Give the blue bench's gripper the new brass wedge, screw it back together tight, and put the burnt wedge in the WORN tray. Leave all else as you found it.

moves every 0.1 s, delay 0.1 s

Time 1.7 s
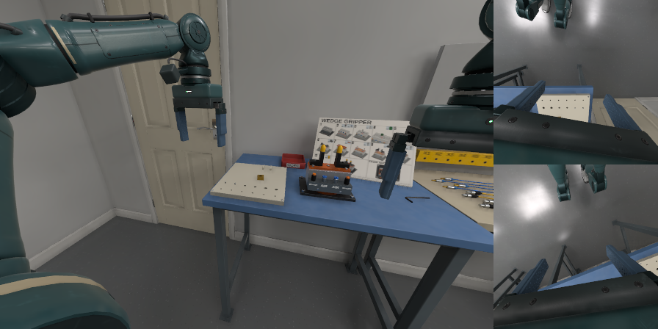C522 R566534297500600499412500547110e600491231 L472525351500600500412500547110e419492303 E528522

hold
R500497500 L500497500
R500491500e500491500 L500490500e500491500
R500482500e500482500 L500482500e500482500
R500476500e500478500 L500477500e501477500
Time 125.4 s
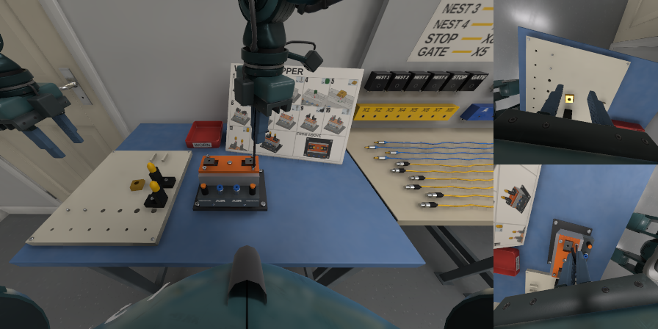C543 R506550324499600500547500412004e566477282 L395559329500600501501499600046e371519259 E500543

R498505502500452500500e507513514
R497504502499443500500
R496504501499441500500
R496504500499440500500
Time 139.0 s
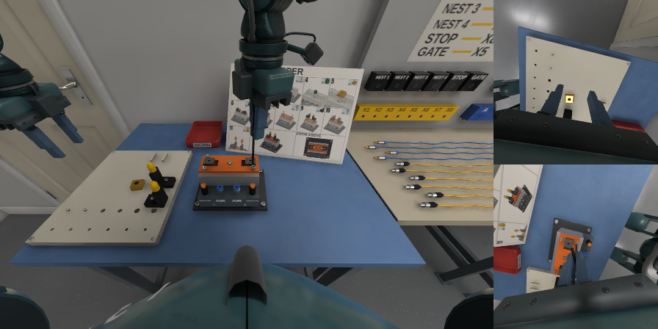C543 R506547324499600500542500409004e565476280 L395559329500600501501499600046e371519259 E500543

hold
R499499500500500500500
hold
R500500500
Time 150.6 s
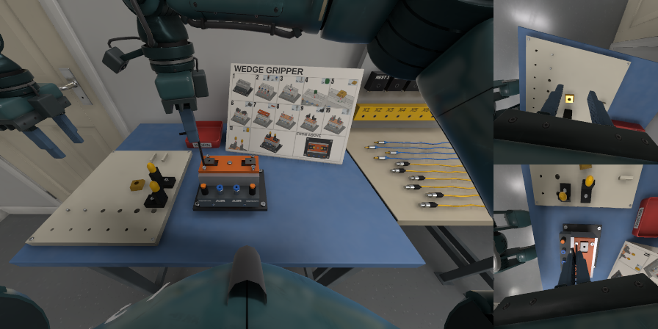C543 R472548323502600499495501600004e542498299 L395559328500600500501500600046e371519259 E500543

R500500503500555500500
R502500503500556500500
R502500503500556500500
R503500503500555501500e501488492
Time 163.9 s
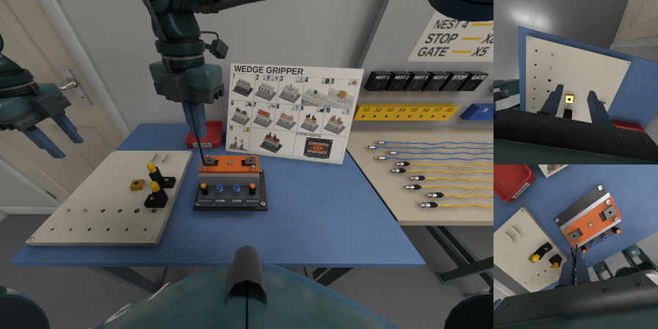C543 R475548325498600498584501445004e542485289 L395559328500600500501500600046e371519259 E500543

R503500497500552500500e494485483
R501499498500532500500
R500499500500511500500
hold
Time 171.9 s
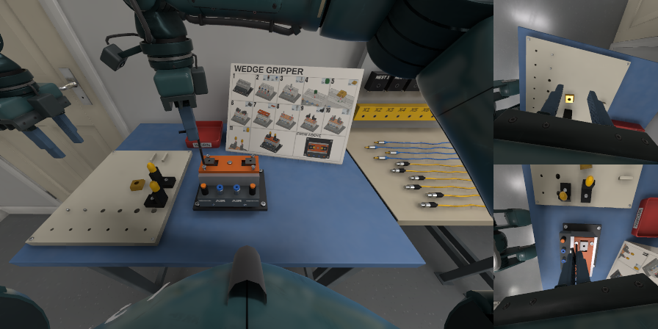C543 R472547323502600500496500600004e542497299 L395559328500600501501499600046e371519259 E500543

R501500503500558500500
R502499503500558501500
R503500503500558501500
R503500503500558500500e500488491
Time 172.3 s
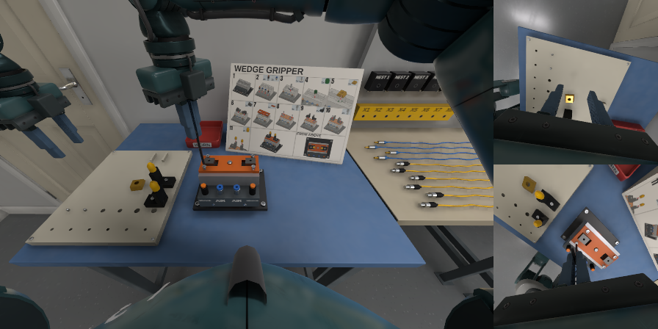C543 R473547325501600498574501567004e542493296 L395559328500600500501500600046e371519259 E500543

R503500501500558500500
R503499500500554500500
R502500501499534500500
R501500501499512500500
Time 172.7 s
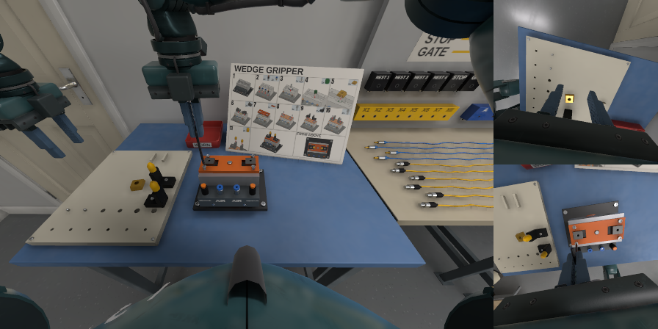C543 R474547325499600498600501493004e542488293 L395559328500600501501499600046e371519259 E500543

R500500500500502500500
hold
hold
R500504500500500500500
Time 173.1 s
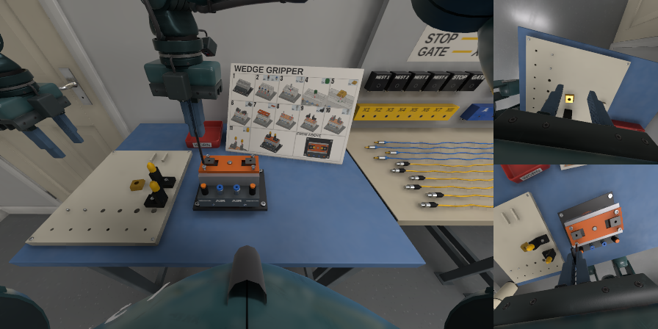C543 R474547325499600498599501488004e542488292 L395559328500600501501499600046e371519259 E500543

R500508500500501500500
R500510500500499500500
R500508500500493500500
R498504500500474500500
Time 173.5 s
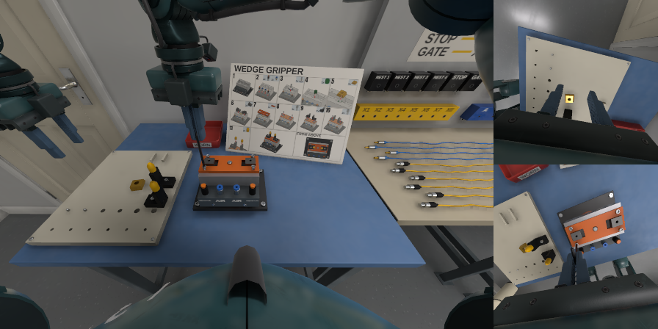C543 R474550325499600498599501490004e542489293 L395559328500600501501499600046e371519259 E500543

R497502499500455500500
R497502499500445500500e498510507
R497501498500443500500
R497501497501443500500
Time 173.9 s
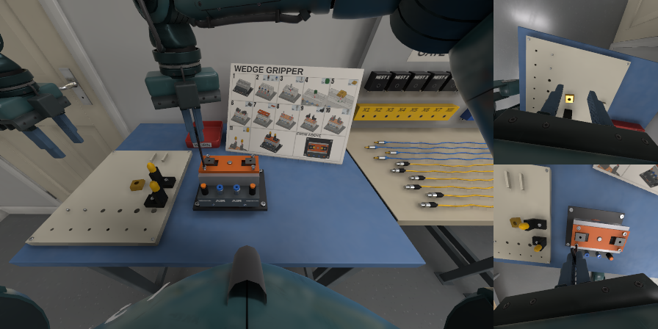C543 R473550325501600497585501553004e542493296 L395559328500600501501499600046e371519259 E500543

R498501497500443500500
R499501497500443500500
R499501496500443499500
R500501496500443499500
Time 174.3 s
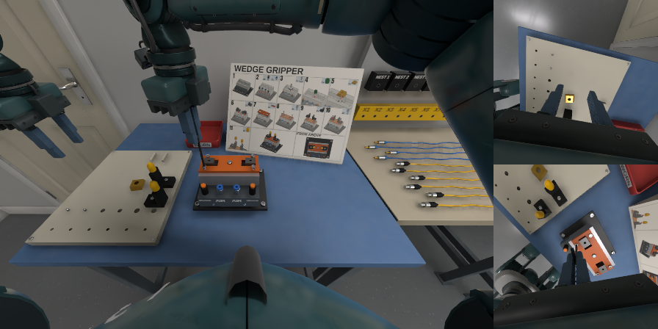C543 R472550323502600500516500599004e542498300 L395559328500600501501499600046e371519259 E500543

R501501496499443499500e504507505
R502501497499443500500
R503501497500444500500
R503501498500444499500
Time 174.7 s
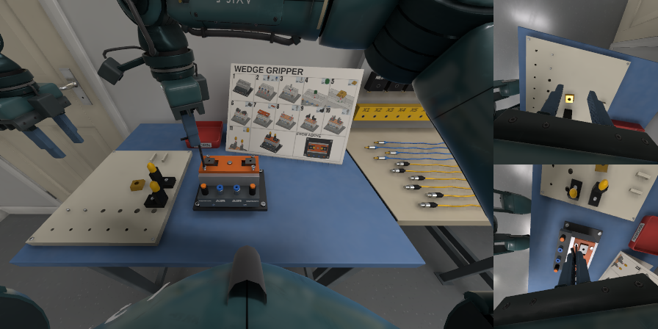C543 R473551322502600501436500577004e544502302 L395559329500600501501499600046e371519259 E500543

R503501498500444499500
R504501499500444499500
R504501500500444499500
R504501501500444499500e505508504
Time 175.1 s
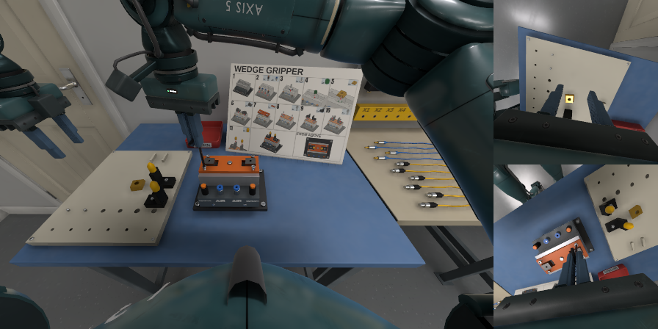C543 R474551321500600503400500504004e547506305 L395559328500600501501499600046e371519259 E500543

R503501501500443499500e505506503
R503501502500443499500
R503501502500448499500
R502501502500468500500
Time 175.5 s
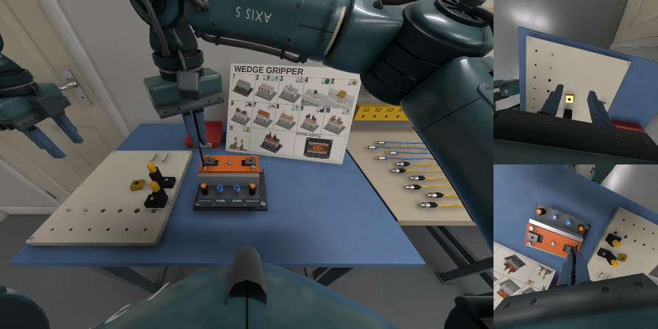C543 R475551322499600503431501428004e549510307 L395559328500600501501499600046e371519259 E500543

R501501501500488500500
hold
hold
R500495500
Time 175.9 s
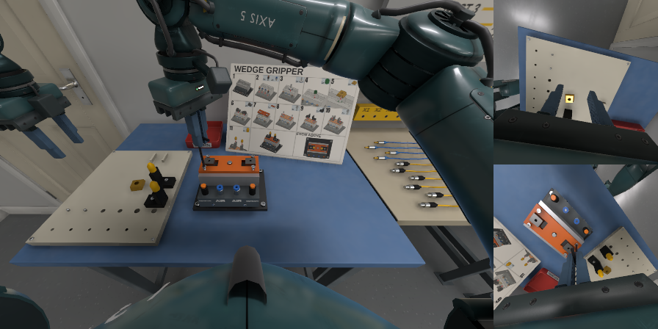C543 R476551322498600502446501416004e549511307 L395559328500600501501499600046e371519259 E500543

R500490500500505499500
R499491500500524500500
R498496500500545500500
R497499502499555500500
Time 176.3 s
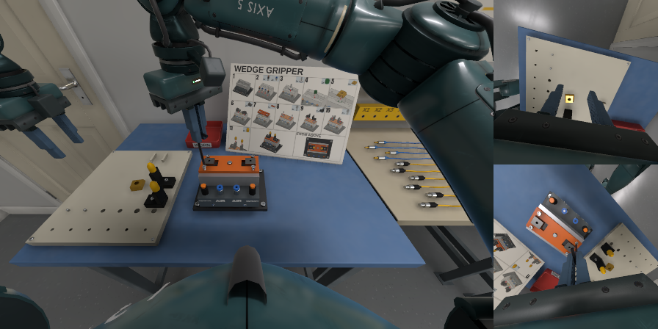C543 R476548322499600503427501431004e548508305 L395559328500600501501500600046e371519259 E500543

R496499503500557501500
R496498504500557501500
R497498506500557500500e493489493
R497498507500557500500e492489493
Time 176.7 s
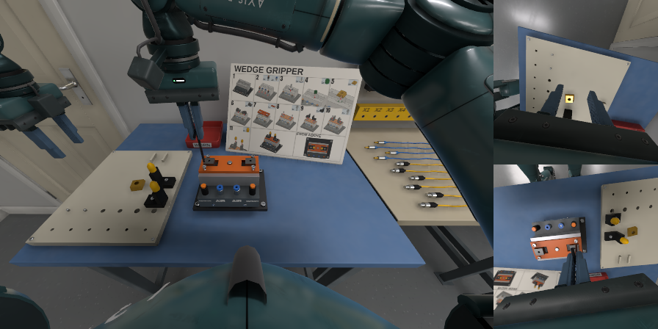C543 R474547324501600502400501510004e545504303 L395559328500600501501499600046e371519259 E500543

R496498508500557501500e492491494
R497498509500557501500
R498498509500557500500
R499498509500556500500
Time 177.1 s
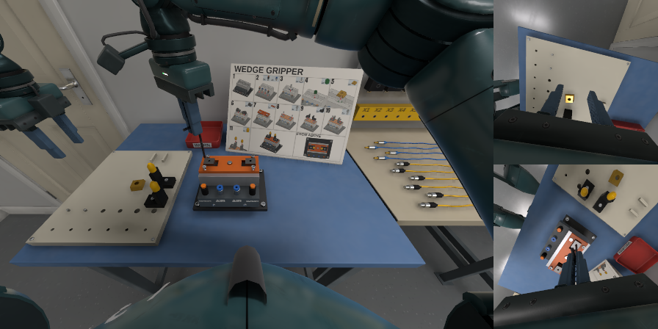C543 R473546327502600501442501582004e541501301 L395559328500600501501499600046e371519259 E500543

R499498510500557501500
R500499510500557501500
R500500509500557500500
R501499508500557500500e495493494
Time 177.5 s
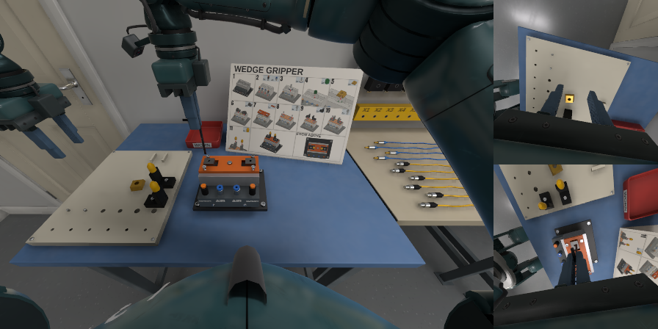C543 R473546331502600499524501597004e538499299 L395559328500600500501500600046e371519259 E500543

R502499508500557500500e496492494
R503500507500557500500
R503501506500556500500
R503501505500556500500
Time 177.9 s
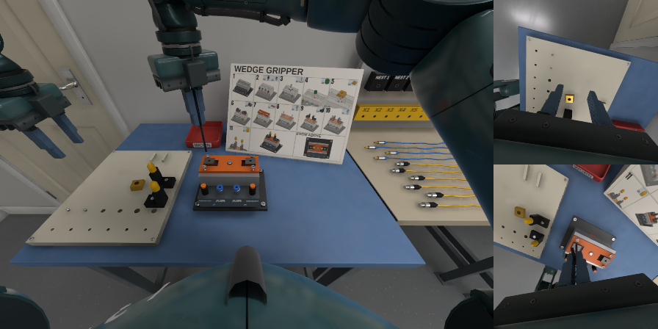C543 R473546335501600498589501545004e537496297 L395559328500600501501499600046e371519259 E500543

R503501504500557500500
R504502502500557500500
R504503500500557501500e503488492
R503503498500557501500e502486490
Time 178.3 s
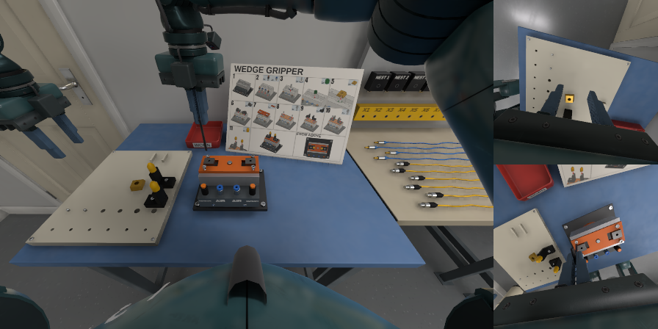C543 R475547336499600498593501463004e538493295 L395559328500600500501500600046e371520259 E500543

R502502497500557500500
R502502497499557500500
R502502497499553500500
R501501498500533500500
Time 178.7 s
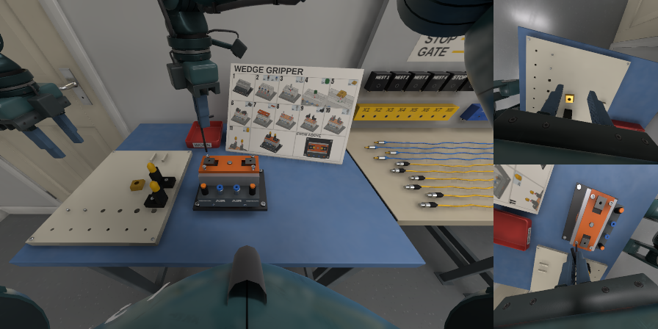C543 R476548335497600500533501405004e538487290 L395559328500600501501499600046e371519259 E500543

R500500499500512500500
hold
hold
R500504501500491500500
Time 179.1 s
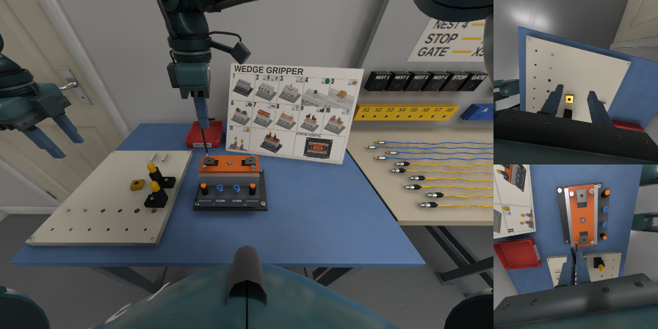C543 R476548335498600500513501401004e538487290 L395559328500600500501500600046e371519259 E500543

R500507502500483500500
R500507502500485500500
R500505501500492500500
R500506500500495500500
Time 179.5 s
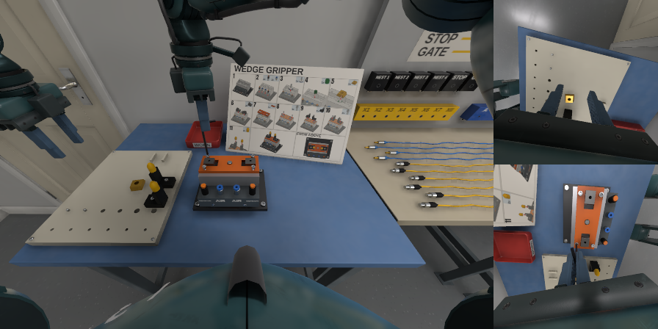C543 R476550335498600500531500405004e538489292 L395559328500600500501500600046e371519259 E500543

R500507500500492500500
R499506501500473500500
R498506502500453499500
R497503503500443499500
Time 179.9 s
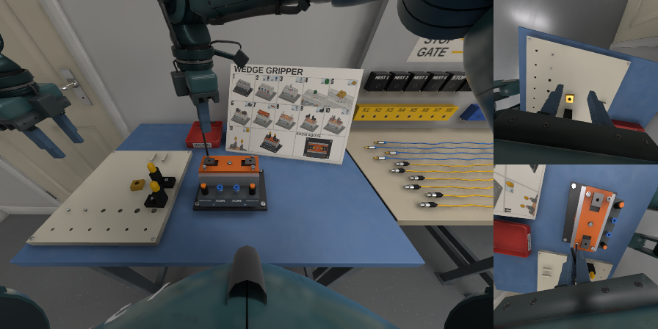C543 R476552336497600499558501418004e539492295 L395559329500600501501499600046e371519259 E500543

R497502502500441500500e498512508
R497502501500441500500
R497502501501441500500
R496502500500441500500
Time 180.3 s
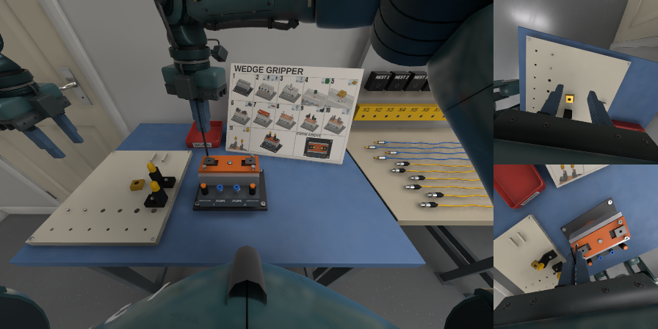C543 R475551336499600498600500492004e538497298 L395559328500600501501499600046e371519259 E500543

R497502499500441500500
R497502498500441500500
R497502497500441500500
R498502497500441499500
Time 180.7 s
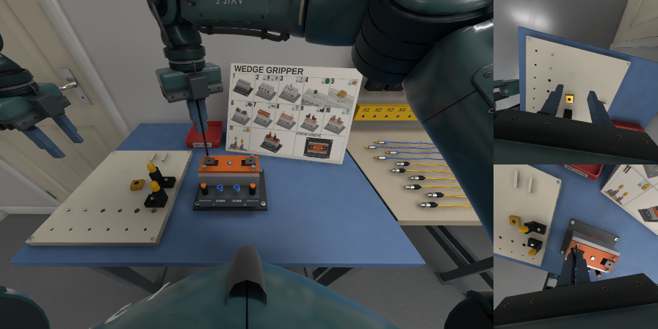C543 R473551336501600498569501572004e538501300 L395559328500600501501499600046e371519259 E500543

R499502496500441499500e501504503
R500502496500441500500e503503503
R501502496499442500500
R502502496500441499500
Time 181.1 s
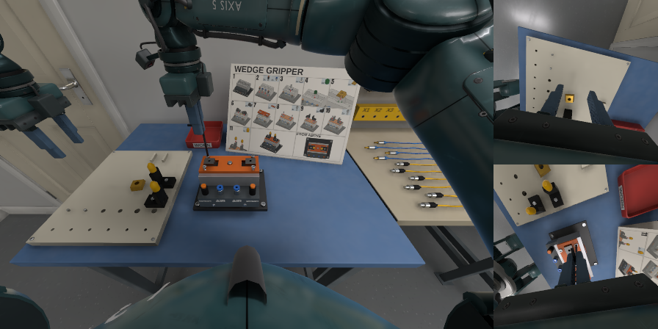C543 R472551334502600500489500599004e539503302 L395559328500600501501499600046e371519259 E500543

R502502497500441499500
R503502497500441499500
R504502498500441499500
R504502499499441499500
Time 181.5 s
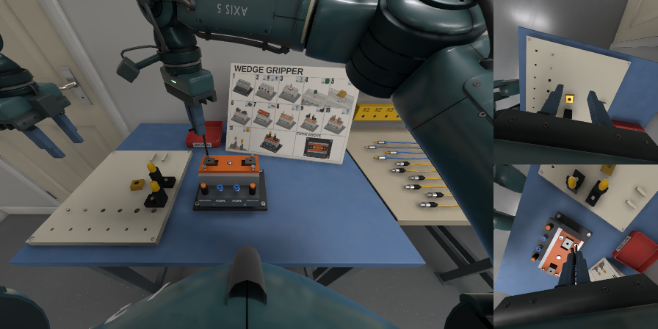C543 R473551333501600503416500554004e542506304 L395559328500600501501499600046e371519259 E500543

R504502500499442499500
R504502500500441499500e507505504
R504502501500441499500e507505503
R504502502500441499500e505507504
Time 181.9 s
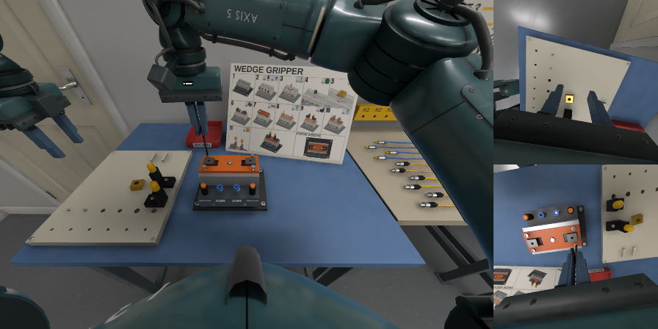C543 R475552333499600503405500470004e545509306 L395559329500600501501499600046e371519259 E500543

R503501502500449499500
R501495501500489500500
R499490499500531500500
R498491498500551500500
